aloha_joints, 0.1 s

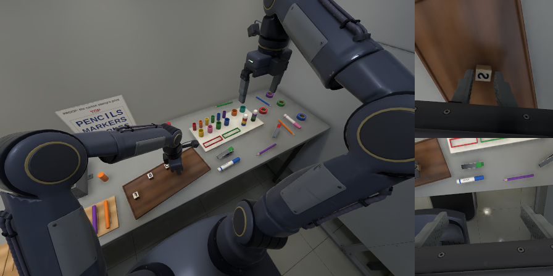R joints 27 -3 23 73 -19 107 -11, 336 -365 377, 0 0 -100, 0 -100 0, 110. L joints -36 50 5 93 -24 53 -46, 404 -80 36, 0 0 -100, -97 24 0, 31. Torso joints 437. Base. Camera 41 -37 647, 58 -30 -76, -46 -89 0
[-0.636, 0.868, 0.089, 1.621, -0.415, 0.931, -0.811, 0.28, 0.475, -0.061, 0.395, 1.280, -0.340, 1.871, -0.187, 1.00, 0.437, 0.000, 0.000, 0.000]

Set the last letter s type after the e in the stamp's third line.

[-0.633, 0.881, 0.085, 1.627, -0.421, 0.910, -0.808, 0.28, 0.475, -0.061, 0.395, 1.281, -0.340, 1.871, -0.187, 1.00, 0.437, 0.000, 0.000, 0.000]
